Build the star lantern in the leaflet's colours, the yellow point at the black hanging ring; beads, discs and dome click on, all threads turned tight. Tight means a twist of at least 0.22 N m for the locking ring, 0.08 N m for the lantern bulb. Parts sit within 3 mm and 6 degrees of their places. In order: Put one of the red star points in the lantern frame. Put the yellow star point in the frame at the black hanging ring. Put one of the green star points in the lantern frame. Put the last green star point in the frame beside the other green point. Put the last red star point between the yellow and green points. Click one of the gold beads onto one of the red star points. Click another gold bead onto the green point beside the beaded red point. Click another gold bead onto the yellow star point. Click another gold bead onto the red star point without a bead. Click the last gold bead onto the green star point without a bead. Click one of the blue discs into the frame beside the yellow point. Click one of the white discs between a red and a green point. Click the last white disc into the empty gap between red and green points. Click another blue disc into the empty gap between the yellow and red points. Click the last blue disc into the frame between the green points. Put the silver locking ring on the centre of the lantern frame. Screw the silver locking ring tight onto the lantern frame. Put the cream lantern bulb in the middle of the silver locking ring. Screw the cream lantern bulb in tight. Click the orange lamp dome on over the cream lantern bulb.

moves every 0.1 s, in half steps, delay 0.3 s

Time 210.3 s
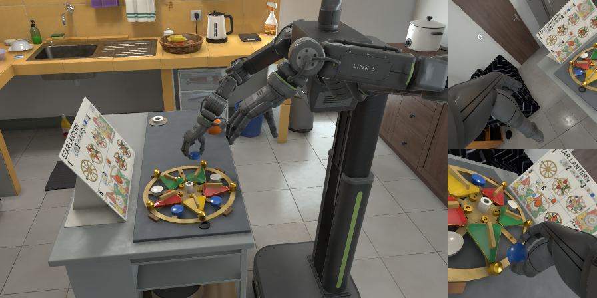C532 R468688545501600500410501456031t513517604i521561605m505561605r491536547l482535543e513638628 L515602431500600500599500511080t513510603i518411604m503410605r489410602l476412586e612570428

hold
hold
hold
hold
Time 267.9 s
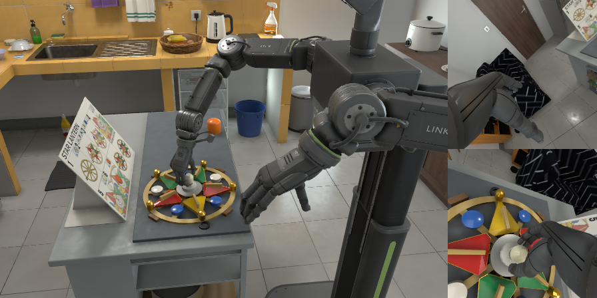C532 R468689511515595527452531418039t513513605i520565606m505564606r491534555l482533550e507600571 L521602369500600500599500511080t513510603i518411604m503410605r489410602l476412586e618569366

R509498504498342499500e481512449
R508498506498342499500e479500445
R506498506500342500500e478492442
R504498508500342500500e478482442
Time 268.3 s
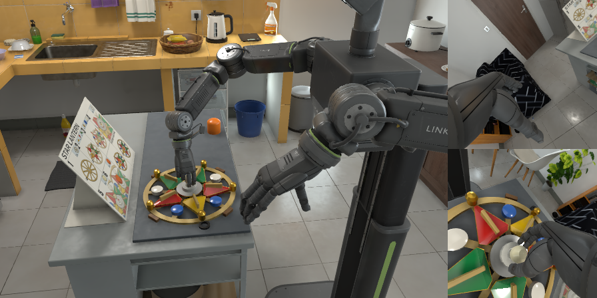C532 R469689511489596527538530412039t513513605i520565606m505564606r491534555l482533550e506606567 L521602369500600500599500511080t513510603i518411604m503410605r489410602l476412586e618569366

R502498508500342500500e478466440
R501498510500342500500e480464446
R499498512500342500500e484468456
R498498511502350501500e489474469
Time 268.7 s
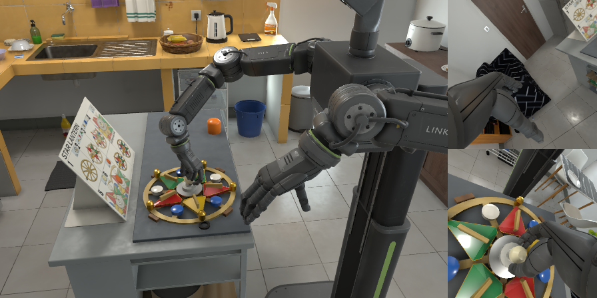C532 R469689511472596509590529469039t513513605i520565606m505564606r491534555l482533550e503606559 L521602369500600500599500511080t513510603i518411604m503410605r489410602l476412586e618570366

R499498509502388501500
hold
hold
R501498503
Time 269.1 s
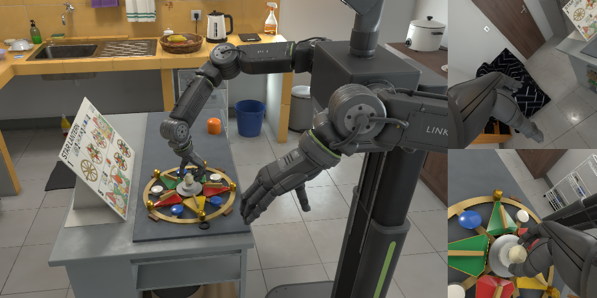C532 R469689511475596485584530545039t513513605i520565606m505564606r491534555l482533550e500601553 L521602369500600500599500511080t513510603i518411604m503410605r489410602l476412586e618570366

hold
R501498503500498500500
hold
hold
